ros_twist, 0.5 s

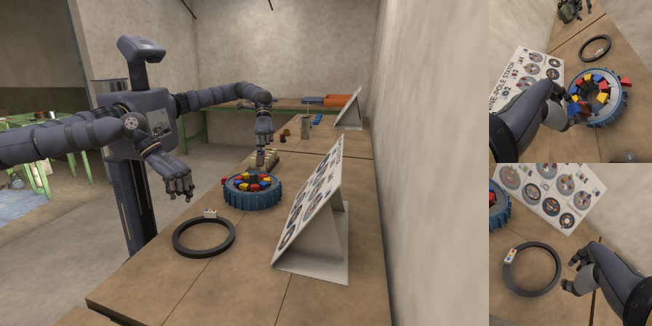R 450 -350 167, 0 0 -100, 100 0 0, 18, tips 15 23 124, 15 70 126, 7 44 74, -10 41 66, -21 39 59. L 539 79 171, 2 -3 -100, -30 95 -3, 10, tips 16 -29 124, 18 -64 126, 6 -44 64, -10 -41 57, -22 -41 51. Base. Camera 861 -870 505, -36 86 -36, 93 37 -4

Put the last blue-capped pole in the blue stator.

right_twist: {linear: {x: 0.000, y: 0.000, z: 0.000}, angular: {x: 0.00, y: 0.00, z: 0.00}}
right_gripper: {position: 0.018}
right_thumb: {thumb_x: 0.000, thumb_y: 0.000, thumb_z: 0.000}
right_index: {index_x: 0.000, index_y: 0.000, index_z: 0.000}
right_middle: {middle_x: 0.000, middle_y: 0.000, middle_z: 0.000}
right_ring: {ring_x: 0.000, ring_y: 0.000, ring_z: 0.000}
right_little: {little_x: 0.000, little_y: 0.000, little_z: 0.000}
left_twist: {linear: {x: -0.027, y: -0.049, z: -0.087}, angular: {x: 0.00, y: 0.01, z: -0.27}}
left_gripper: {position: 0.000}
left_thumb: {thumb_x: 0.000, thumb_y: 0.000, thumb_z: 0.000}
left_index: {index_x: 0.000, index_y: 0.002, index_z: 0.001}
left_middle: {middle_x: 0.000, middle_y: 0.000, middle_z: 0.000}
left_ring: {ring_x: 0.001, ring_y: -0.002, ring_z: -0.002}
left_little: {little_x: 0.000, little_y: 0.000, little_z: 0.000}
cmd_vel: {linear: {x: 0.000, y: 0.000}, angular: {z: 0.000}}
